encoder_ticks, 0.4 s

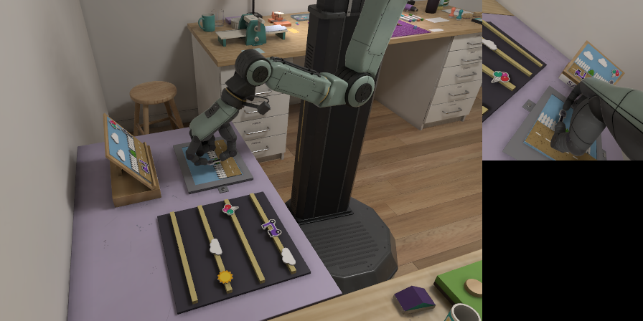R joints 78 8 108 -5 -81 8, 196 -522 28, 0 4 -100, 7 -100 -4, 17, tips 22 30 129, 23 80 131, 8 53 78, -13 50 70. Torso joints 655. Base. Camera 940 -638 577, -78 20 -59, 25 97 -1
2933,2140,3277,1996,1122,2135,17,22,30,129,23,80,131,8,53,78,-13,50,70,655,0,0,2048

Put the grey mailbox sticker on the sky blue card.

3081,2133,3278,2074,1123,2004,2,22,33,128,24,76,129,8,53,78,-13,50,70,655,0,0,2048
